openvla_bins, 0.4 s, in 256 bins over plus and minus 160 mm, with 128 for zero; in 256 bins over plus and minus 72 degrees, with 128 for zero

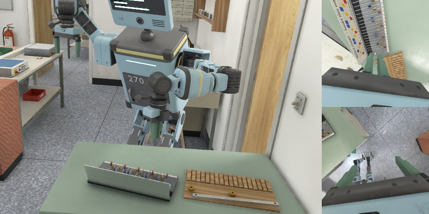R -446 -260 1464, -8 93 35, -90 -22 37, 110. L -20 109 1157, -8 93 35, 65 -22 73, 12. Base. Camera 1477, 8 -93 -35

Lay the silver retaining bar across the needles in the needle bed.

128 128 128 128 128 128 255 209 144 109 129 103 119 45 128 128 128
